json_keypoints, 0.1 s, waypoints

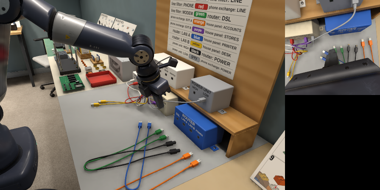R 614 -139 130, 38 7 -92, 18 -98 -1, 0. Base. Camera 298 -643 486, 39 79 -48, 90 -44 1
{"arm": {"points": [568.6, -148.2, 240.4, 611.9, -129.3, 129.7, 615.5, -149.0, 129.5]}, "base": [0.0, 0.0, 0.000]}

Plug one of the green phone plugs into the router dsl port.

{"arm": {"points": [568.0, -149.8, 187.4, 611.2, -130.9, 76.6, 614.9, -150.8, 76.5]}, "base": [0.1, 0.3, 0.000]}
